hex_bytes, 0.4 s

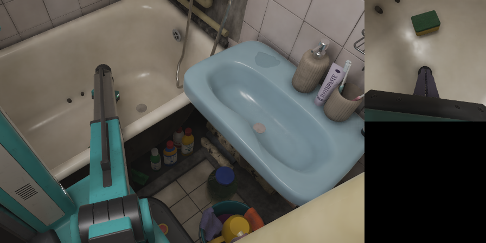R -363 1344 922, -4 93 -36, -97 5 24, 3. Camera 1379, 2 83 56, 100 -2 0

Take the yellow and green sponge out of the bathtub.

9297FD7678657FD6F0FFF
